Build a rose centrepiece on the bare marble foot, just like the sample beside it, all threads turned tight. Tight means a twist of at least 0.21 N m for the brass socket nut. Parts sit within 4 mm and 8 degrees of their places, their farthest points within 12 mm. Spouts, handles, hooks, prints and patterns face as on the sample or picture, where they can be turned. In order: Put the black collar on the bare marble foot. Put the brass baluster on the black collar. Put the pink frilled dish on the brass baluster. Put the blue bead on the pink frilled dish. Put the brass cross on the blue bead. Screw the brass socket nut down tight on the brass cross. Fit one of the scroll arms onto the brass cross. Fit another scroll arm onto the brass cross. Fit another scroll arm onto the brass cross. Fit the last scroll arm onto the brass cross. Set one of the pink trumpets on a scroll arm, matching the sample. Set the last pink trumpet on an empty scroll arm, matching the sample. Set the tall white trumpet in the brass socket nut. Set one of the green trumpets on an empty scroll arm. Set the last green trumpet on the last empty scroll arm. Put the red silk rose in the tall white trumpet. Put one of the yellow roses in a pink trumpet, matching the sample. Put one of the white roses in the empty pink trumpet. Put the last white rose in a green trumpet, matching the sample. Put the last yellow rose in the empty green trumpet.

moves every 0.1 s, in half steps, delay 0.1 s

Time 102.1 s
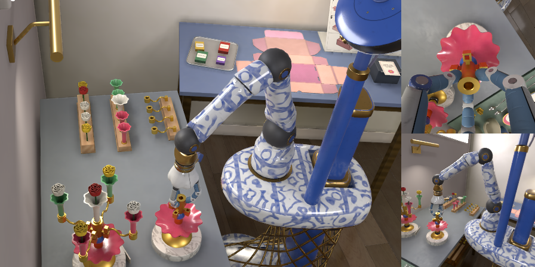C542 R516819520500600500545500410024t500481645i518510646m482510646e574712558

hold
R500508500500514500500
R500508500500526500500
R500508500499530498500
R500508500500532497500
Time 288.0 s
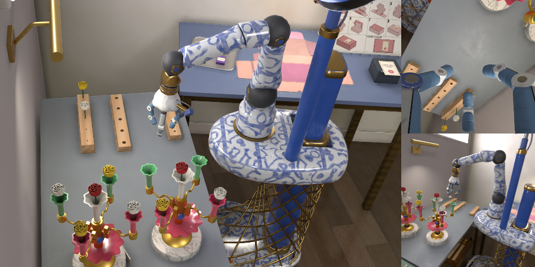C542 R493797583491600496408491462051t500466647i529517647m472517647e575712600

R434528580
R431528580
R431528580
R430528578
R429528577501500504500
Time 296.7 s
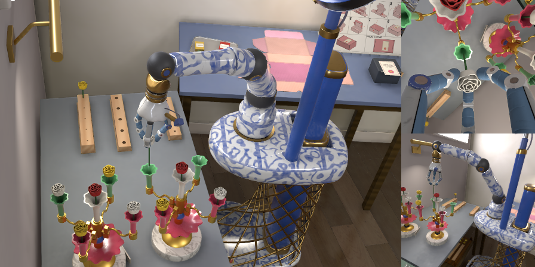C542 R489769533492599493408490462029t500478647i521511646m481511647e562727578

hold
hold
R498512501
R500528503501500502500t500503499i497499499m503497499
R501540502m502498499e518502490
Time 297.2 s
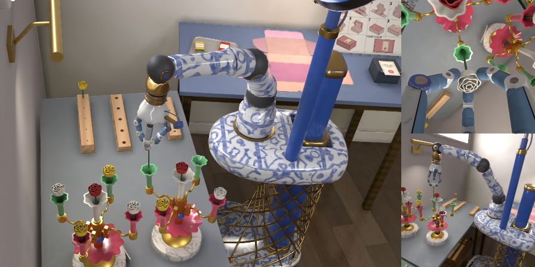C542 R489772533492599493408490462029t500478647i521511646m481511647e563727578

R503548500t500502499i498499499
R502552499501500502500
R500550500
R498546501503500503500m502499499
R498542501i499499500
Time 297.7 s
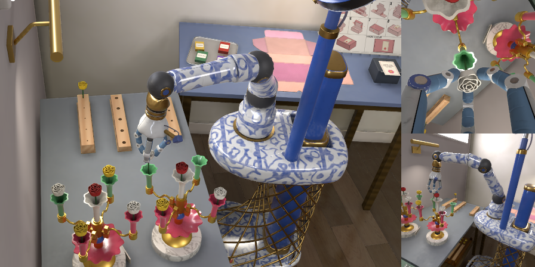C542 R489786533490599495408489462030t500478647i521511646m480511647e567728575

R498532501501500502500
R498520501
R500510500
R500504500499498498500i498499499
Rt500501500
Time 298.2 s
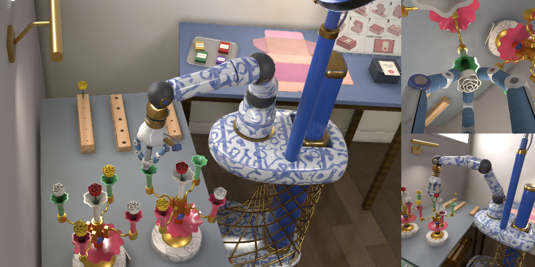C542 R489791533490599495408489462030t500478646i521512647m480512647e567728575

R498500501500500500500
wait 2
Rt500501500i499500500m501499500
Rt500500499i500500501m500501500
Rt500499500i501501500m499501500
Rt500498500i502501500m498501500
Rt500498500
hold
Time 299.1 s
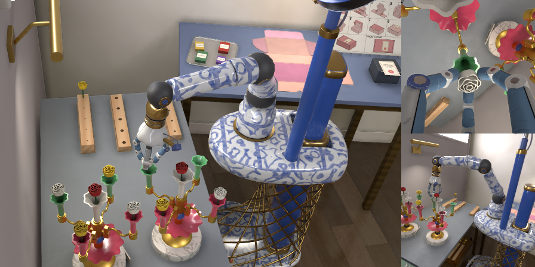C542 R489791533490599495408489462033t500476647i522513647m479513648e567728575

Rt500499500i499500500
Rm500500499
hold
hold
Rt500495500i504502500m496502500
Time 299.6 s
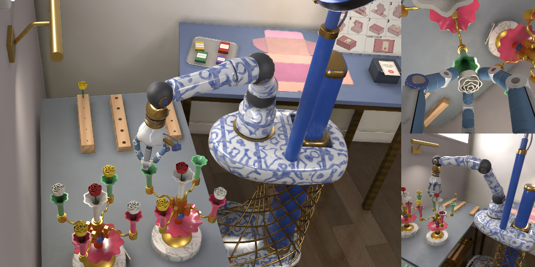C542 R489791533490599495408489462034t500475647i522513647m478513647e567728575

Rt500490500i509505500m492505500
hold
Ri506503500
hold
hold
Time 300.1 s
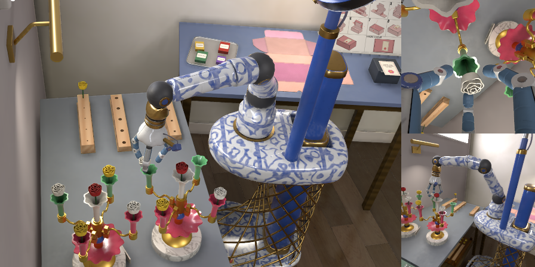C542 R489791533490599495408489462054t500465647i530517647m470518647e567728575

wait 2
R494500500
R487500500t500503500i497499500m503498500
R489500499t500505500i495497500m505497500
hold
Rt500505500i495497500m505497500
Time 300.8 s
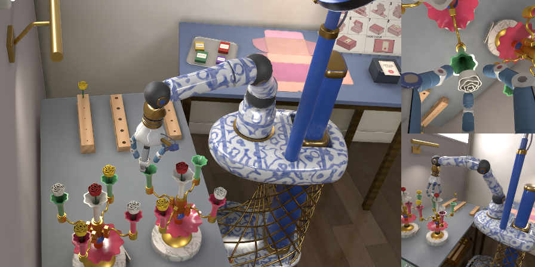C542 R487792533490599495408489462047t500468647i528516647m473516647e565729574

Rt500505500i495497500m505497500
Rt500505500i495497500m505497500
Rt500505500i495497500m505497500
Rt500505500i495497500m505497500
Rt500505500i495497500m505497500
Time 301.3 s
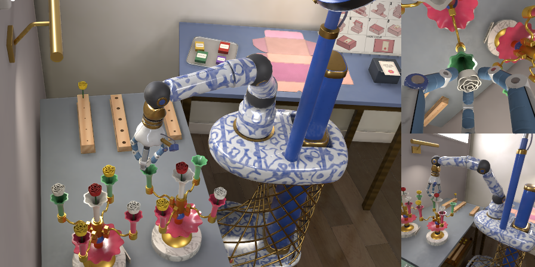C542 R487792533490599495408489462033t500475647i521512647m479512647e565729574

Rt500502499i496498498m504498498
Rt500502498i495497497m505497497
hold
Rt500503499i496498498
hold
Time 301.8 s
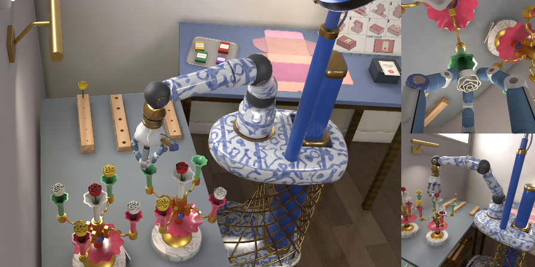C542 R487792533490599495408489462030t500476646i520511646m481511646e565729574

hold
R500494500t500502499i497499499m502499499
R501490502501500504500
R504492502502500512500i498499499
R511496501501500517500t500501500m502499500
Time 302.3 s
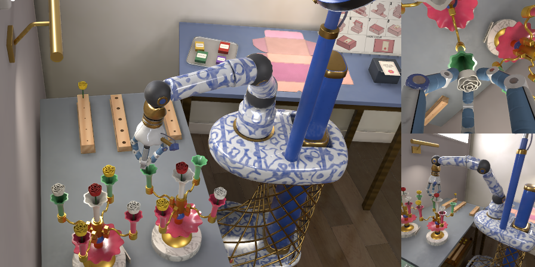C542 R487790533488599495409487462030t500476646i520511646m480511646e567728575

R513498500503500519500i499499500e548488501
R511500501503500516500
R506504500502500512500m502499499
R503506500
hold
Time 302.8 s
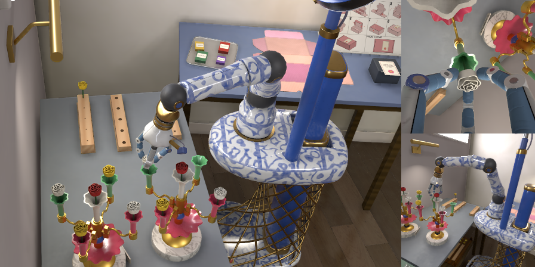C542 R489791533475597497411475461031t500476647i521511647m480511647e576726575

R500504500
hold
R500500500499500498500
hold
hold
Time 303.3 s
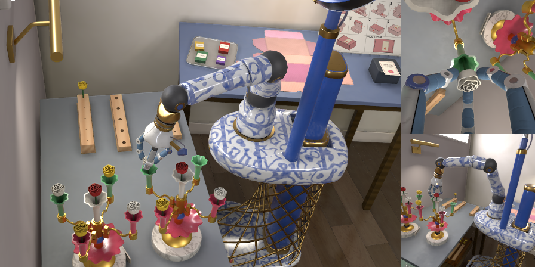C542 R489791533475597496411476462031t500476647i521511647m480511647e576726575

Rt500501500m501500500
Rt500501500i499500500
Rt500499500i501500500m499500500
Rt500498500i501501500m499501500
Ri501501500
hold
Rt500498500i503501500m497501500
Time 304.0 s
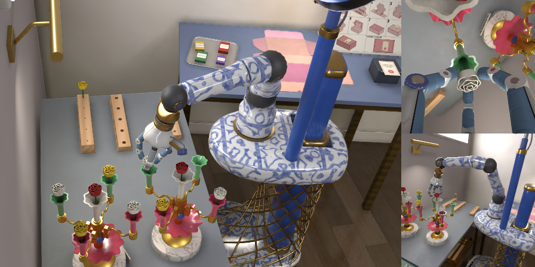C542 R489791533475597496411476461035t500474647i522512647m479513647e576726575

Rt500493500i507504500m493504500
Rt500492500i508505500m491505500
Rt500493500
hold
hold
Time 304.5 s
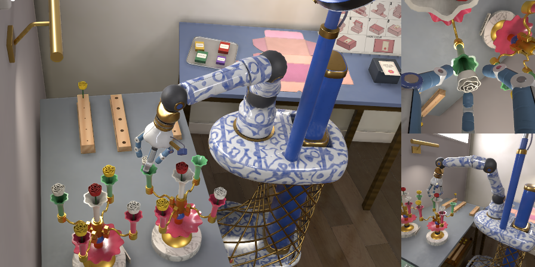C542 R489791533475597496411476461054t500465647i530517647m469518647e576726575

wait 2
R503486500
R507470502t500501499i498499499m502499499
R508460506t500502500i499499500
R505454509
R499460517
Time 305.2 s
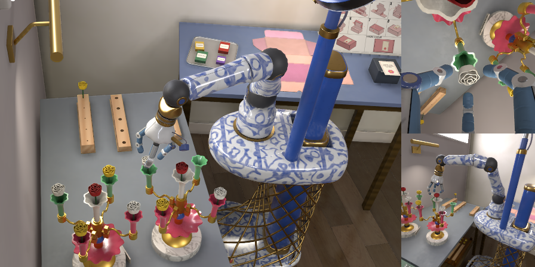C542 R490785534475597496411476461051t500466646i529517647m471517646e576724578

R492470528502502499500
R485480541500502500500
R480490551
R472498566500504500500e497486521
R465506580498506501500e494486524
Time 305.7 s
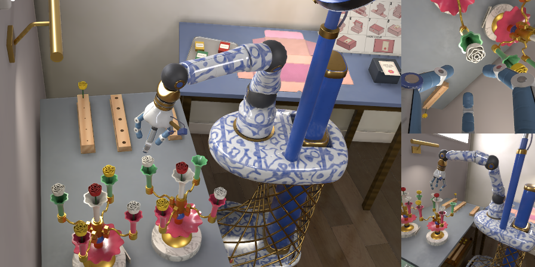C542 R486779546475597496410476463051t500467647i529517647m471517646e575720584

R462516588498506501500e492486528
R459520593500506503500
R459524590500506503500
R459528590500506503500
R459530590498506501500
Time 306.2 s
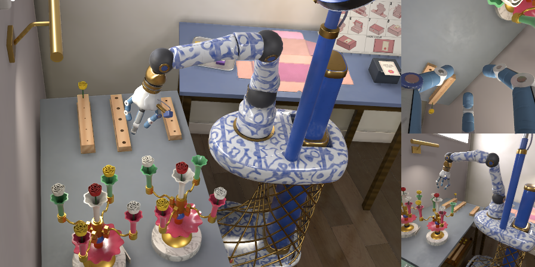C542 R474785571473596496409473469051t500467647i529517647m471517646e570717591

R459532588498506501500
R457532589500506503500e469504510
R459530590498506504500e467506507
R459530590497506503500
R459530590498508501500
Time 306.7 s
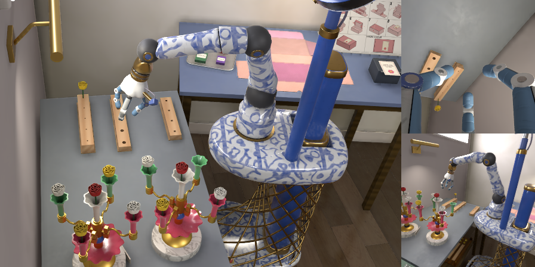C542 R463794595471596495408471474051t500467647i529517647m471517646e560717595

R459532590500508503500
R457532589498506504500
R459530590497506503500
R459530590498506501500
R459530588500506503500e443524520
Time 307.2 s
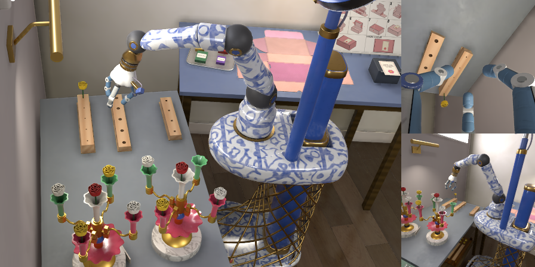C542 R452802618470595496407470481051t500467647i529517647m471517646e545722600

R459530588498506504500e441528524
R459530590498506504500e441530532
R459532590497506503500
R459532590497506503500
R460530589498506504500
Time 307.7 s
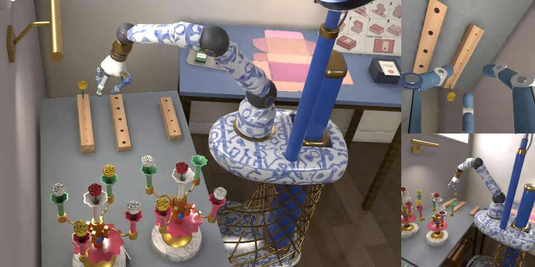C542 R439811645468595495406467487051t500467647i529517647m471517646e528731610

R459530588498506504500
R459532588498506504500
R457536589498508504500e449554557
R456536587497508503500e451562560
R456538584e456568566
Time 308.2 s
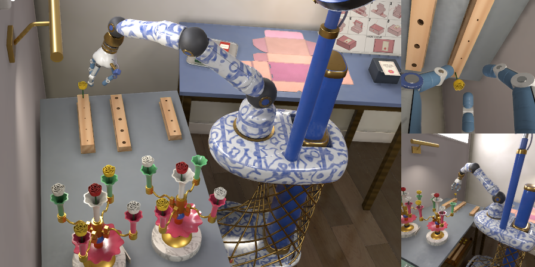C542 R429820667466594495406466493051t500467647i529517647m471517646e514745626

R458542580500504503500
R462544567
R468540551500502503500
R475534529
R483526511
